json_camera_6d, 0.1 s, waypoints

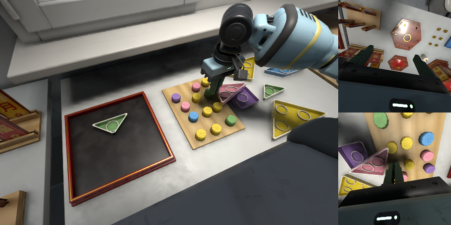R 153 -78 519, 0 58 81, -91 34 -24, 4. L -618 127 91, 0 57 82, -92 32 -22, 110. Base. Head -23 55. Camera 455, 0 -57 -82
{"right": {"position": [0.153, -0.078, 0.519], "rotation": [0.422, 0.738, -0.527, -0.907, 0.345, -0.244], "gripper": 0.004}, "left": {"position": [-0.618, 0.127, 0.091], "rotation": [0.390, 0.754, -0.529, -0.921, 0.319, -0.224], "gripper": 0.110}, "base": [0.000, 0.000, 0.000], "head": [-0.400, 0.958]}

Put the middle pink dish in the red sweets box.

{"right": {"position": [0.157, -0.081, 0.518], "rotation": [0.492, 0.704, -0.513, -0.871, 0.400, -0.287], "gripper": 0.015}, "left": {"position": [-0.616, 0.127, 0.092], "rotation": [0.389, 0.754, -0.529, -0.921, 0.319, -0.224], "gripper": 0.110}, "base": [0.000, 0.000, 0.000], "head": [-0.383, 0.958]}
